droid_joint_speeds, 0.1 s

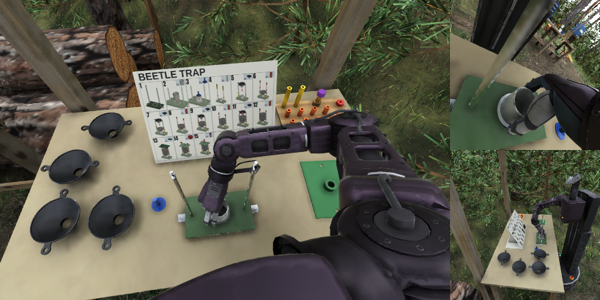R joints 52 46 -86 114 93 -67 -76, 290 -76 52, 0 1 -100, -70 71 1, 69, tips 12 -2 105, 20 80 106, 5 80 105, -8 34 53, -18 33 47. Torso joints 663. Base. Camera 116 -28 631, 51 -20 -84, -37 -93 0

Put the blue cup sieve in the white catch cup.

[0.00, 0.00, 0.00, 0.00, 0.00, 0.00, 0.00, 0.15, 0.000, 0.000, 0.000, 0.000, 0.000, 0.000, 0.000, 0.000, 0.000, 0.000, 0.000, 0.000, 0.007, -0.005, 0.016, 0.000, 0.000, 0.000, 0.00]
